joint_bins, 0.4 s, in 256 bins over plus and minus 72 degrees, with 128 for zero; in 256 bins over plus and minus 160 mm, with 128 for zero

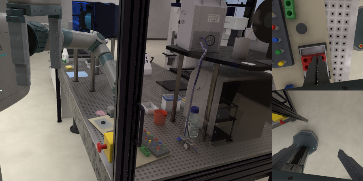R joints 126 50 -81 131 -48 101 -93, 357 -219 1446, 0 0 -100, 0 -100 0, 128. L joints 71 73 -114 113 64 -55 3, 411 455 915, 1 0 -100, -74 -67 -1, 3. Torso joints 927. Base. Camera 623 -692 1597, -10 93 -34, 99 14 7

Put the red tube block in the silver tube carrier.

128 128 128 128 128 128 128 255 131 130 129 131 130 125 127 31 128 128 128 128
